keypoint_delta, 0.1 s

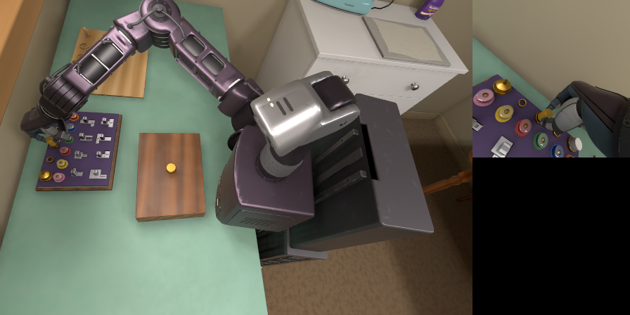R -356 637 324, -1 100 0, -100 -1 -9, 6, tips 13 26 105, 13 51 106, 5 37 59, -8 34 52, -18 33 47. Base. Camera 1490, 20 87 45, 97 -23 0

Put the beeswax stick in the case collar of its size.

R500503500494499500506499501t501507498i500493498m500500501r500500500l500500500 B500500500
